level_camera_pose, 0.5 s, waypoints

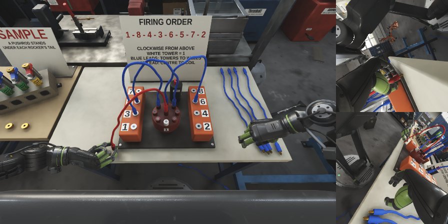R 320 517 188, 1 100 1, -100 1 0, 40, tips 15 19 124, 24 74 125, 6 74 125, -10 40 66, -21 39 59. L -216 533 177, 61 38 70, -73 -7 68, 18, tips 15 -28 124, 24 -64 125, 6 -60 125, -10 -41 66, -21 -39 60. Base. Head 0 57. Camera 1429, 0 84 54, 100 0 0
R580629297501600501400501500040t500500500i500500500m500500500r500500500l500500500 L446633294561538570427493568018t500500500i500500500m500500500r500500500l500500500 B500500500 E500500

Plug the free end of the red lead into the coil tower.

Ri500501500 L446633294561538570427493568013i500508500m500503500l499500500
